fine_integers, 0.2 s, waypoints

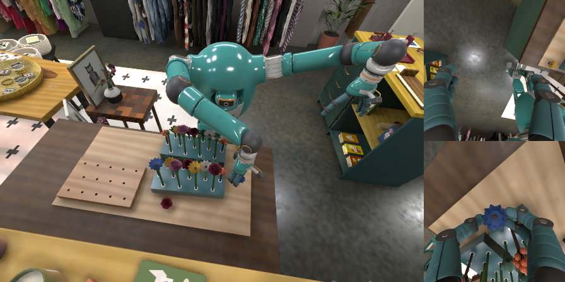R 569 1 110, 0 0 -100, 68 -73 0, 34, tips 0 -26 145, 12 26 146, -12 24 146. L 426 395 324, 0 0 -100, 0 -100 0, 126, tips 0 75 145, 12 -74 147, -12 -74 147. Base. Camera 924 -177 823, -61 9 -79, 9 100 5
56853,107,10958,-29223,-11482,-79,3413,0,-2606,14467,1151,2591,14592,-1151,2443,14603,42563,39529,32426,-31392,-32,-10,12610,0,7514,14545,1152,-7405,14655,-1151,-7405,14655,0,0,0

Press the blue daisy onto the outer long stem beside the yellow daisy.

55549,-396,15972,-29422,-11011,-36,1870,0,-1507,14146,1152,1696,14370,-1152,1658,14388,42577,39487,32377,-31389,-31,1,12610,0,7514,14544,1152,-7405,14655,-1152,-7405,14655,-1,-5,0
